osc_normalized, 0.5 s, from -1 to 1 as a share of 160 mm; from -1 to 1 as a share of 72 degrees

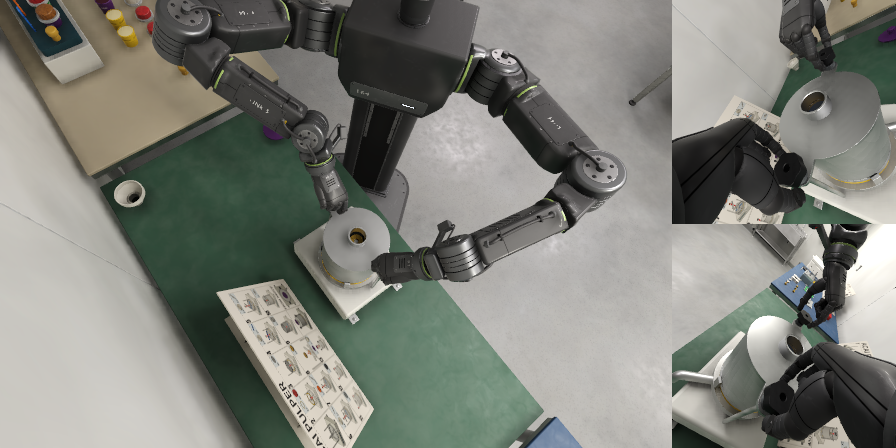R 405 -47 1023, -1 -2 -100, 66 75 -2, 25, tips 11 12 104, 13 63 105, 5 38 52, -9 35 47, -18 35 43. L 524 116 1026, -1 1 -100, -23 97 1, 24, tips 12 -15 104, 12 -67 106, 5 -38 53, -8 -35 47, -18 -34 43. Base. Camera 775 11 1844, -36 -4 -93, -30 95 7

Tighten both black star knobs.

[0.003, 0.001, 0.000, 0.002, 0.003, 0.673, 0.31, 0.006, 0.000, 0.000, 0.001, 0.008, 0.000, 0.000, -0.003, 0.041, 0.003, -0.010, 0.040, 0.001, -0.008, 0.026, 0.001, 0.001, -0.001, 0.001, -0.002, 0.679, 0.32, 0.005, 0.006, 0.000, 0.004, 0.000, -0.004, 0.000, 0.008, 0.052, 0.001, 0.004, 0.040, -0.001, 0.009, 0.033, 0.000, 0.000, 0.000]
